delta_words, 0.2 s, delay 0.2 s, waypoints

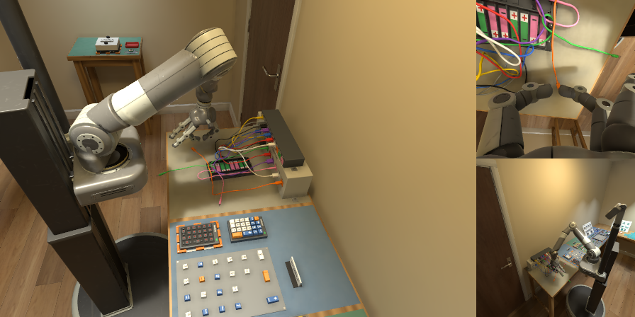R -113 805 985, -8 100 -3, -92 -9 -37, 9, tips 0 -17 158, 30 125 157, 0 15 160, -30 125 156. Base. Camera 1716, 4 68 73, 100 -7 0

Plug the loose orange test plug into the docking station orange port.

R left 32 down 8 away 28 ccw 12 open 1t500500501i500500500m500500500r500500500 B501500500
